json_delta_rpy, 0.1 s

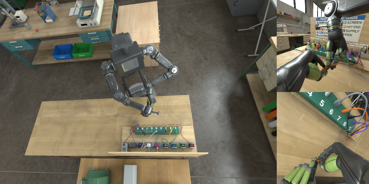R 489 -16 89, -73 24 -64, 45 -54 -71, 1, tips 15 38 125, 24 54 126, 6 53 126, -10 42 59, -21 40 53. L 477 8 78, 49 -58 -65, -87 -36 -33, 0, tips 15 -36 125, 17 -56 125, 7 -45 63, -10 -43 56, -22 -42 51. Base. Camera 993 -81 1492, -46 4 -89, 36 92 -15

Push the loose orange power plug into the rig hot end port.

{"right": {"grip": 0.00, "ring": {"ring_x": 0.3, "ring_y": -0.1, "ring_z": 1.0}}, "left": {"thumb": {"thumb_x": -4.0, "thumb_y": 8.0, "thumb_z": 2.0}, "index": {"index_x": -1.0, "index_y": -6.0, "index_z": 2.0}}}
